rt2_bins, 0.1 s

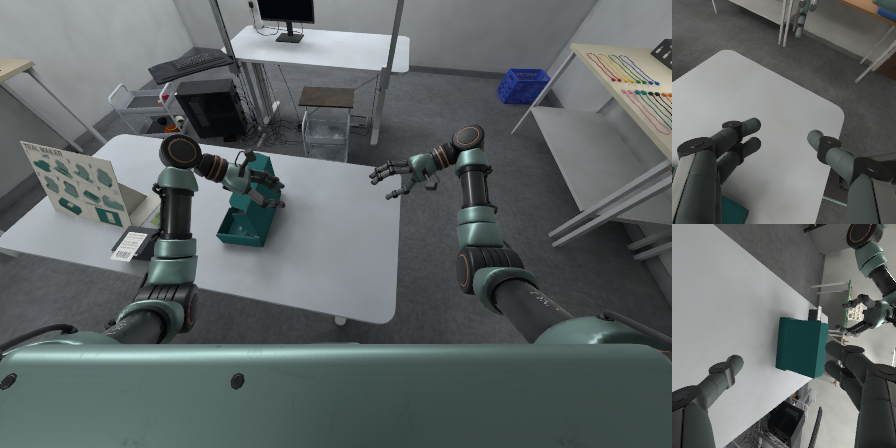R 567 -140 324, -11 82 -56, -7 55 83, 87, tips 0 -53 145, 12 52 147, -12 52 147. L 524 159 340, 10 -71 -69, -96 -26 13, 49, tips 0 34 146, 12 -33 147, -12 -32 147. Base. Head 0 57. Camera 124 -1 820, 54 0 -84, 0 -100 0

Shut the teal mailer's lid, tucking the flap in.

0 128 128 128 128 128 128 79 128 128 128 128 128 128 128 128 128 128 128 128 128 128 128 154 128 128 128 128 128 128 128 128 128 134 152 125 128 128
